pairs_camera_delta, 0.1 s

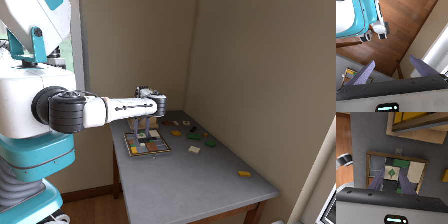R -158 133 1080, -9 93 35, 93 -5 36, 51. L -560 -104 919, -9 93 35, -84 -26 48, 128. Base. Camera 548, 9 -93 -35

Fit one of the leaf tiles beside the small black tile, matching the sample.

R: position x=+0 y=+0 z=-1 rotation rx=+0.0 ry=+0.0 rz=-0.1 grip=+15 | L: position x=+0 y=+0 z=+0 | base forward=+0 left=+0 turn_left=+0.0
